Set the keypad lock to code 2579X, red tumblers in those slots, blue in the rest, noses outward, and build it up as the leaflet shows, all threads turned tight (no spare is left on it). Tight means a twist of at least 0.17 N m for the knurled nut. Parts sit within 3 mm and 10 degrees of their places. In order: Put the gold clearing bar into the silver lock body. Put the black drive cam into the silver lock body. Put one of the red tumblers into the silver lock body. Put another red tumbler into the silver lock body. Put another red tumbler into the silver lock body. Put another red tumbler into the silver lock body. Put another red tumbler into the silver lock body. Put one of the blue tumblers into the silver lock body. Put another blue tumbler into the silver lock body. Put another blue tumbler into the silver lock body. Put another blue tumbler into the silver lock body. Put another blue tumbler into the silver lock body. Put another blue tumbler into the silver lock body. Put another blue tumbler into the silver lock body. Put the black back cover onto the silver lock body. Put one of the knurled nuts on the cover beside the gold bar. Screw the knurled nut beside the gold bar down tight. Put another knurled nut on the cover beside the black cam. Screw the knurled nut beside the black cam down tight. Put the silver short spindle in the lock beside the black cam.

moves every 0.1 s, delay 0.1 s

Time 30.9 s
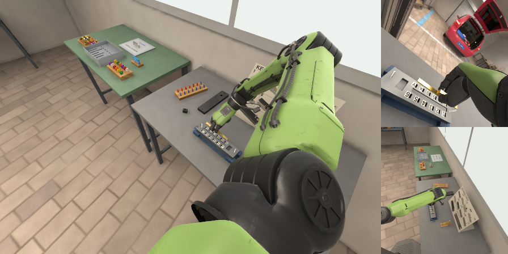C552 R532656367482598512422494437005t515535625i525554626m507556625r490543556e569553339 E454552

hold
hold
R497495501501498500500
R493492504501496499500
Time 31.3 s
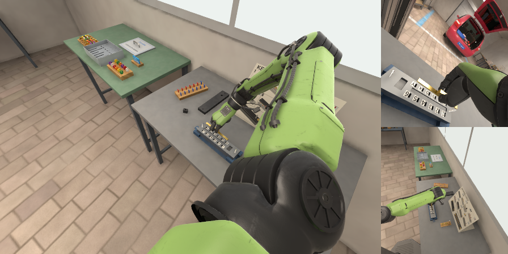C552 R533656367483598512422494437005t515535625i525554626m507556625r490543556e570553338 E454552

R493494504
hold
hold
R501499500500499501500
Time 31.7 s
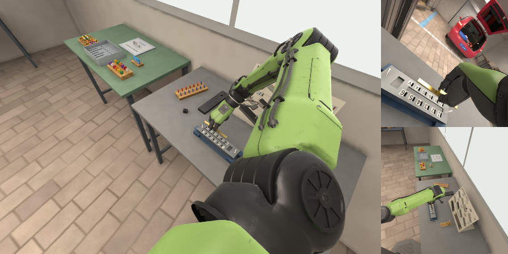C552 R531655368483598512425495435005t515535625i525554626m507556625r490543556e568552339 E454552

hold
R499500500500500500500
R499501500
R500505499e500505500
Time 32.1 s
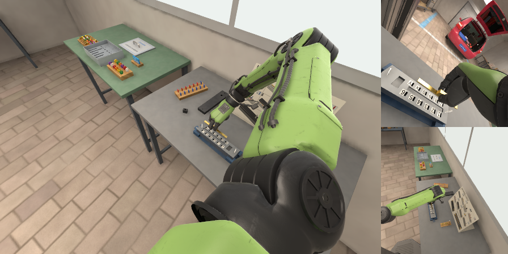C552 R531654368482598512425494434005t515535625i525554626m507556625r490543556e568552339 E454552

R500513499e500513500
R500521500e500520500
R500525501e500523500
R500525501i497490495e500523500
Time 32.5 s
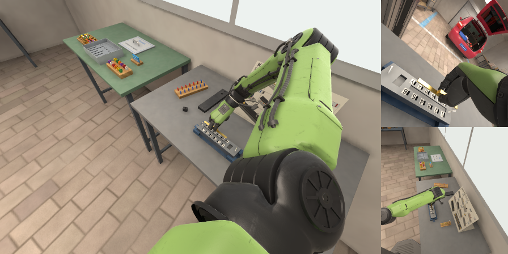C552 R531654368483598512425495434005t515535625i525554626m507556625r490543556e568553340 E454552

R499522501e499522500
R499515500e499517500
hold
R500500500
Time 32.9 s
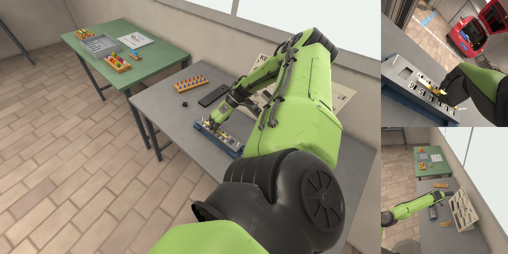C552 R531654368483598512425495434005t515535625i524555625m507556625r490543556e568552339 E454552

hold
hold
R500500500501499501500
R500501500502499502500
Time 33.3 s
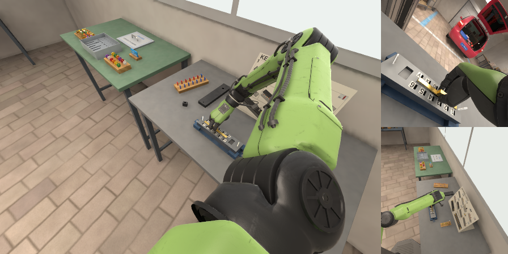C552 R531654368483598512425495434005t515535625i524555625m507556625r490543556e568552340 E454552

hold
hold
hold
R500501500
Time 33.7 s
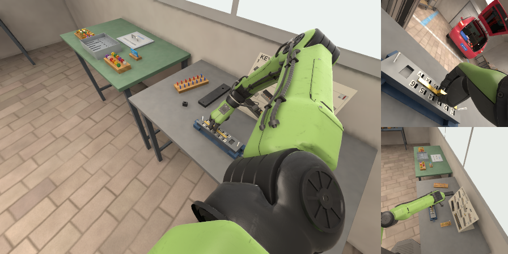C552 R530654368481597514426495433005t515535625i524555625m507556625r490543556e569552339 E454552

R500503500
R500503500
hold
hold
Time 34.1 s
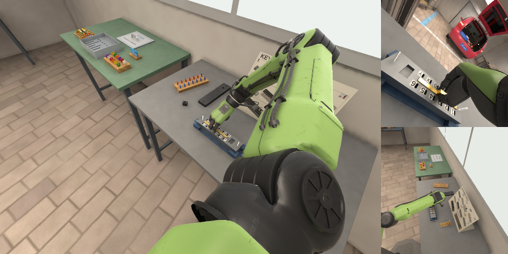C552 R531654369481597514426495433005t515535625i524555625m507556625r490543556e569552339 E454552

hold
R500499500
R500497500e500497500
R500497500
hold
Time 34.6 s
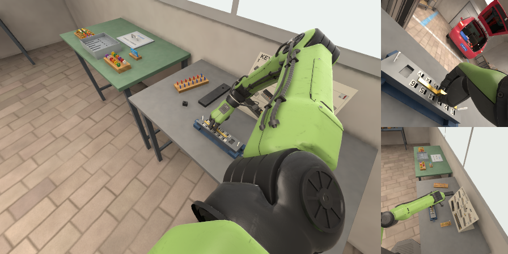C552 R531654369481597513426494433005t515535625i524555625m507556625r490543556e569552339 E454552

hold
hold
hold
R499500500501501500500
hold
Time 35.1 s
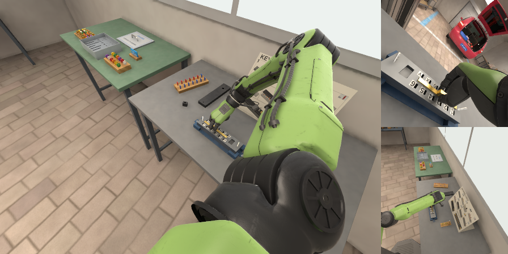C552 R531654368481597513426494433005t515535625i524555625m507556625r490543556e569552339 E454552

hold
R500500500
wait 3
R500500500
hold
hold
R500501500t502518493i498491497
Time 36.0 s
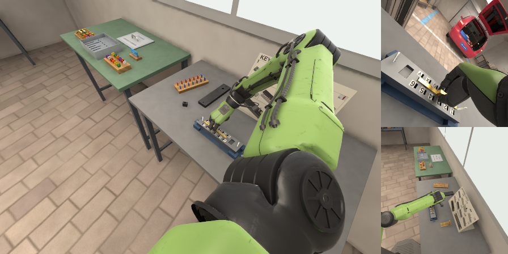C552 R531655369481597515425495434005t515535625i524555625m507556625r490543556e569552339 E454552

R500502500
R500503500e499504501
hold
hold
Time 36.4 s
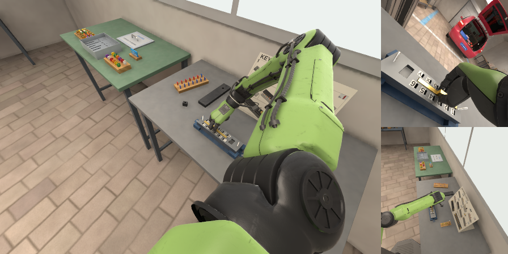C552 R530654369481597514425495434005t515535624i524554625m507556625r490543556e569552339 E454552

hold
hold
R500500500
R500498500
R500498500
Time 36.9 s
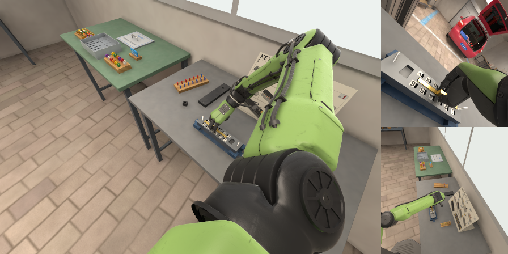C552 R530655369481597514425495434005t515535624i524555626m507556625r490543556e569552339 E454552

hold
hold
R500499500499500499500
R500499500499500498500
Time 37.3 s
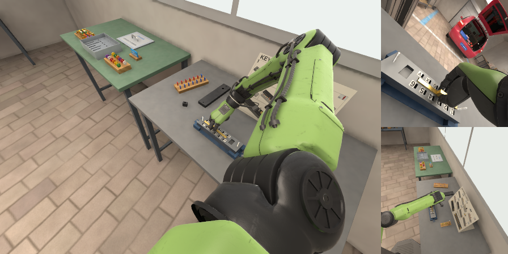C552 R531655369481597514425495434005t515535624i524555626m507556625r490543556e569552339 E454552

R499500500499500498500
hold
hold
hold
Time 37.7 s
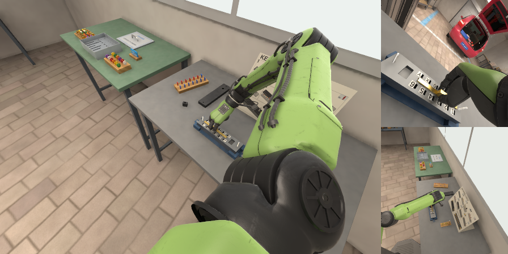C552 R531655369483598513425496434005t515535624i524555626m507556625r490543556e568552339 E454552

R500500500
R500502500
R500503500
hold
R500502500
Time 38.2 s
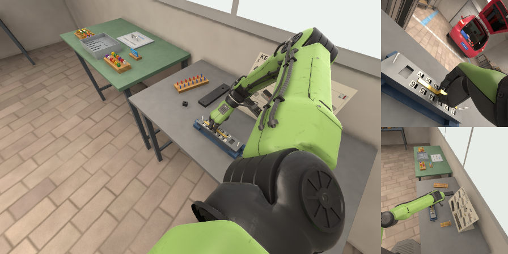C552 R531655369483598513425496434005t515535624i524554625m507556625r490543556e568552340 E454552

hold
Rt504518494
hold
R500501500
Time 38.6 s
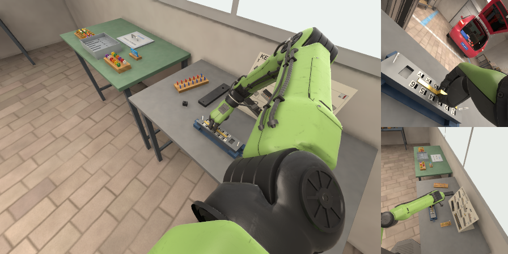C552 R530654369483598513425495434005t515535624i524554625m507556625r490543556e568552340 E454552

R500499500
R500497500
hold
hold
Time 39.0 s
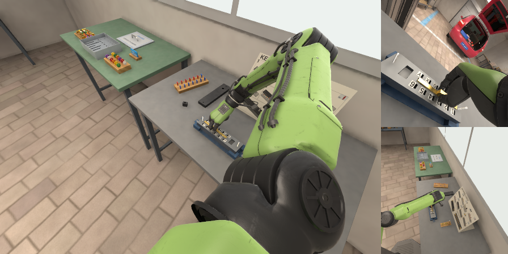C552 R530655368483598513425496434005t515535624i524555626m507556625r490543556e568552339 E454552

hold
R500499500
hold
hold
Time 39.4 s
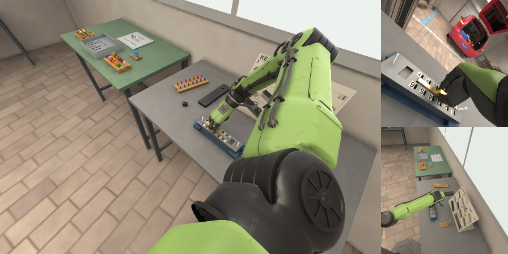C552 R530655368483598513425496434005t515535624i524555626m507556625r490543556e568552339 E454552

hold
R499500500501499499500
hold
hold
hold
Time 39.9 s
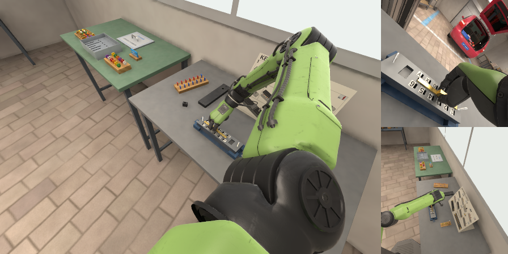C552 R530655369483598513426496433005t515535624i524555626m507556625r490543556e567551340 E454552

hold
R500499499500499500500
hold
R500500500500500500500
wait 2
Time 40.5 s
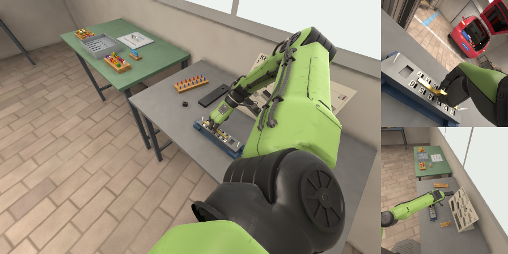C552 R530655368483598513426496433005t515535624i524555626m507556625r490543556e567551340 E454552

hold
R500501500
R500503500
R500503500
hold
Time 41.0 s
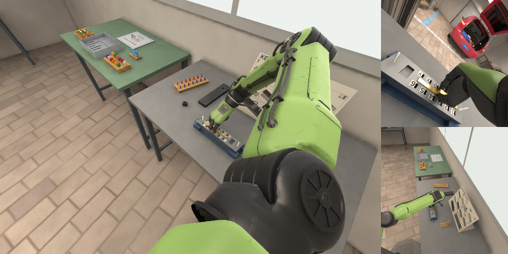C552 R530655369483598513426496433005t515535624i524554625m507556625r490543556e567551340 E454552

hold
R500501500
R500499500
R500497500
hold
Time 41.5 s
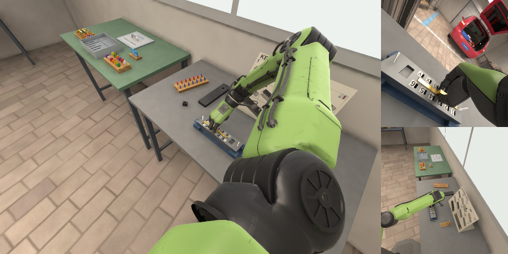C552 R530655369483598513426496433005t515535624i524554626m507556625r490543556e567551340 E454552

hold
hold
hold
hold
R500502500
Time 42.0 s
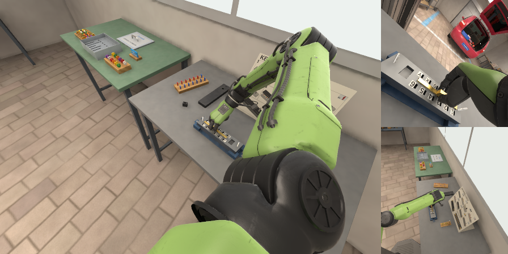C552 R530655368483598513426496433005t515535624i524555626m507556625r490543556e567552340 E454552

R500504500
hold
hold
hold
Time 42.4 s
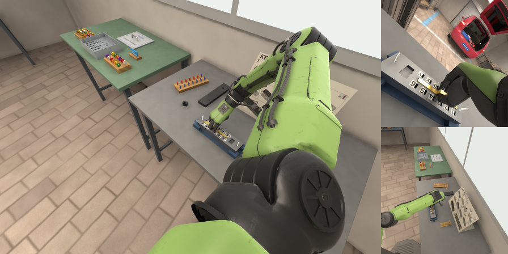C552 R530654369483598513426496433005t515535624i524554625m507556625r490543556e567551340 E454552

R500501500
R500499500e500497500
R500497500e500496500
hold
hold
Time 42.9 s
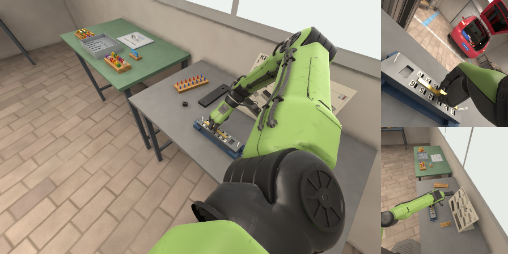C552 R530655368483598513426496433005t515535624i524555626m507556625r490543556e567552340 E454552

hold
hold
R500486501496500504500t502518493i497490496
R501475502492500507500
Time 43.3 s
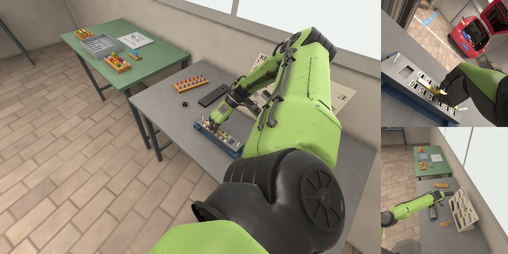C552 R531655368483598513426496433005t515535624i524555626m507556625r490543556e567552340 E454552

R502480501494500506500
R501492500
hold
hold
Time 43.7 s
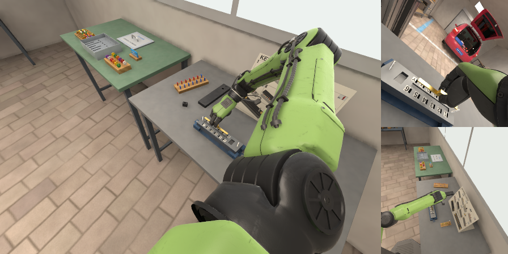C552 R531648369476597506427486434005t515535624i524555626m507556625r490543556e569552339 E454552

hold
hold
R500502499
R500508499e500508500
R500515500e500516500
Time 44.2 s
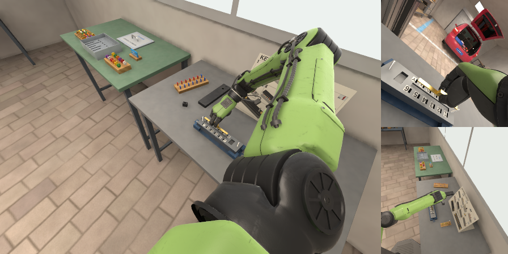C552 R531648369476597506427486434005t515535624i524555626m507556625r490543556e569552339 E454552

R500518501e500519500
R499513501e500514500
R499505500
hold
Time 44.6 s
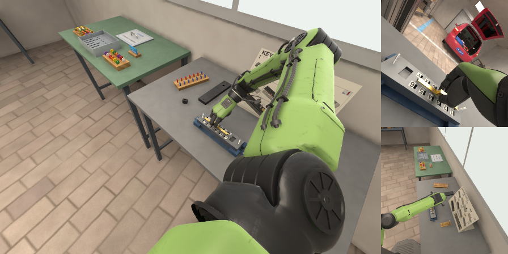C552 R531648369476597506427486434005t515535624i524555626m507556625r490543556e569552339 E454552

R500499499
hold
hold
R500501500
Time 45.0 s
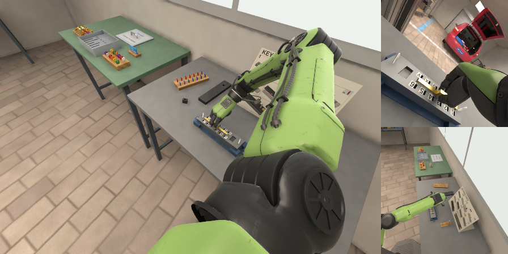C552 R531648369476597506427486434005t515535624i524555626m507556625r490543556e569552339 E454552

hold
R500501499
hold
hold
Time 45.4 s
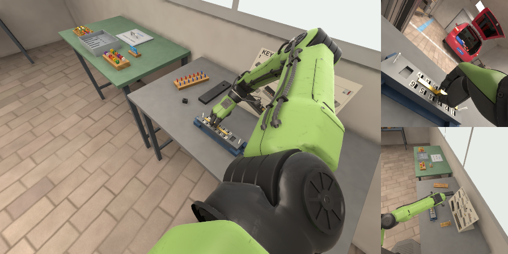C552 R531649369476597506427486434005t515535624i524555626m507556625r490543556e569552339 E454552

hold
hold
R500499501
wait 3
R499501500
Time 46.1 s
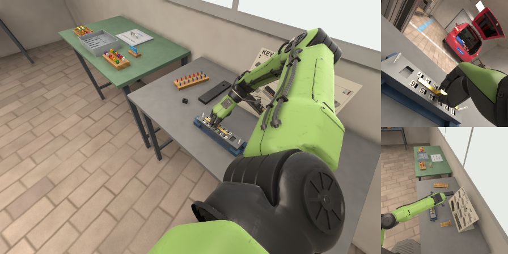C552 R531648369476597506426486434005t515535624i524555626m507556625r490543556e569552339 E454552

R499503500
R500503500
hold
hold
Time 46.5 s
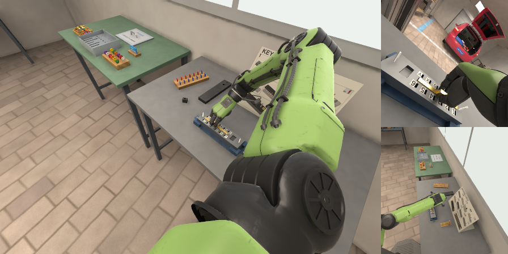C552 R531648369476597506427486433005t515536624i524555626m507556625r490543556e569551339 E454552

R500502500t502511497i499493498m499495498
Rt500503499i500498499m500499499
Rt500499500i500501500m500501500
R500502500500500500500t500497500i499502500m500502500
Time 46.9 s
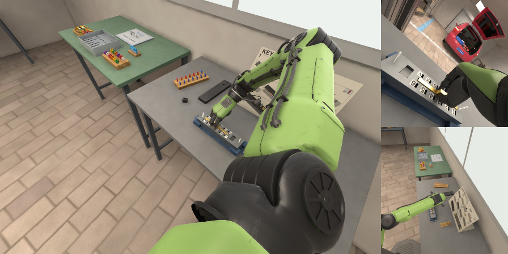C552 R531648369476597506427486434006t515536624i524556626m506557626r490543556e569551339 E454552

Rt500496500i499503499m500502499
Rt500493500i500506499m500505499r500500501
Rt500491501i500508499m500506499r500498505
Rt500490502i500505500m500504500r500499505
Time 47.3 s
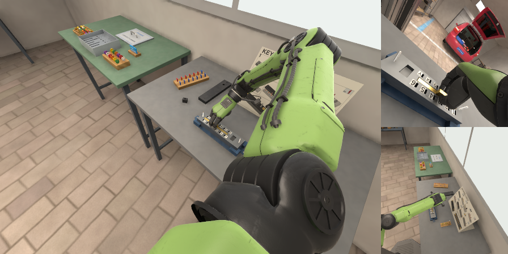C552 R531648369476597506427486433013t515534623i524562625m507562625r490543556e569551339 E454552

Rt500489502i500501500r500499505
Rt500489502r500499505
Rt501489502r500499505
Rt501489502m500499500
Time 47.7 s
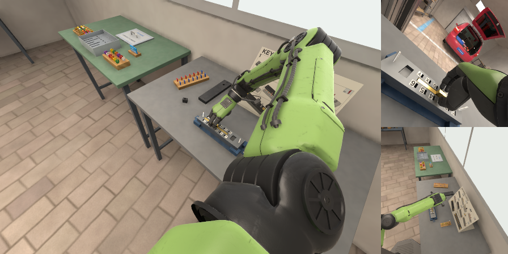C552 R531648369476597506427486433019t514531623i524564625m507565625r490541564e569551339 E454552

hold
R501501500t501489502
R502495500e501494500
R502487500t502490502e501485500
R501481499t501499501e501479500
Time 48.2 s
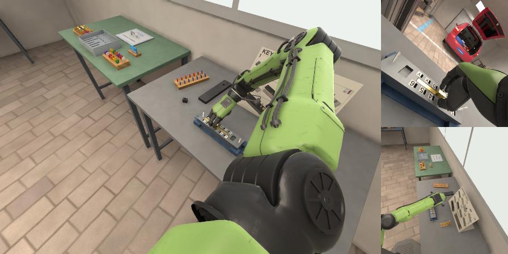C552 R531648369476597506427486433026t515524625i524564625m507564625r490541566e569551339 E454552

R500480498t500507499e500480500
R499485498t499509499e500486500
hold
hold
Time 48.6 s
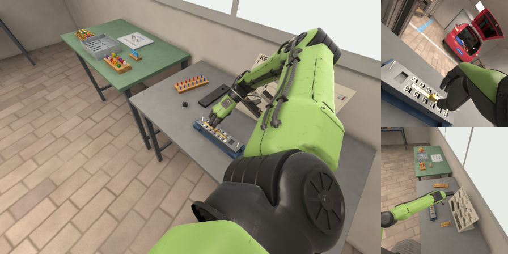C552 R531648369476597506427486434023t515526625i524564625m507564625r490541566e569552339 E454552

hold
hold
hold
Ri500501501
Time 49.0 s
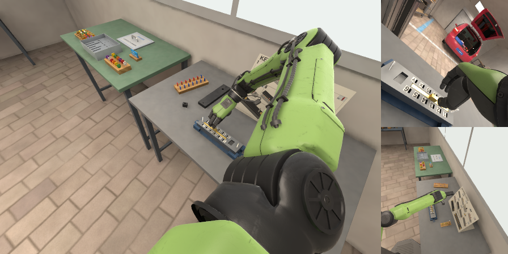C552 R531648369476597506427486434020t515529624i524564625m507564625r490541566e569552339 E454552

R500500500t500493502i500510503m499494496
Rt500479502i498524502m498483481
Rt500468500i496533499m499480463
Rt500468497i493529496m502487461
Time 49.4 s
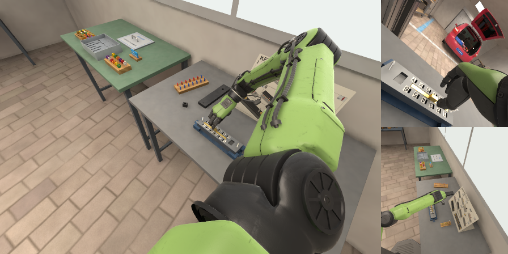C552 R531648369476597506427486434031t515520626i523576628m504555617r490541566e569552339 E454552

Rt500479496i494517496m501498476
Rm500499489
Ri498502499m500500495
Ri499500500m500501496
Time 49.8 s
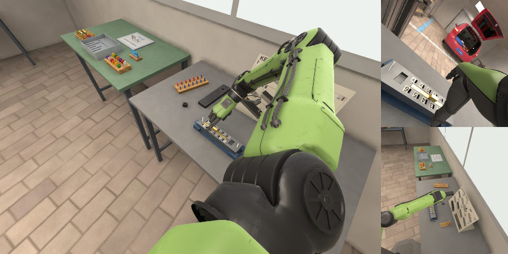C552 R531648369476597506427486434070t515489623i516605624m506543578r490541566e569552339 E454552

hold
hold
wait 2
R498498508502503499500t500508502i500497501
R497496518505506499500t500517502i499489502
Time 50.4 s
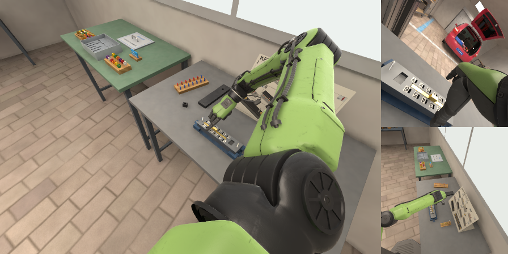C552 R531648369476597506427486434072t515488623i515605624m506544574r490541566e569552339 E454552

R496494528508510499500t500516501i499489501
R496493534510514499500t500511500i500488500
R498492537510516498500t500510500i500490500
R500491536509516499500t500506500i500489500
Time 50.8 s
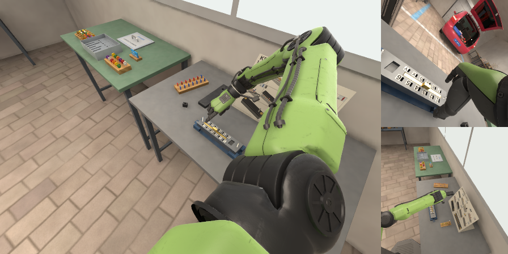C552 R529646380480596519418494443048t515505625i515592625m506544574r490541566e570551338 E454552

R502492533508517499500t500505500i500489500
R504494530507518500500t500503500i500496500
R506495527506518500500t500503500i500496500
R508497525505518501500t500503500
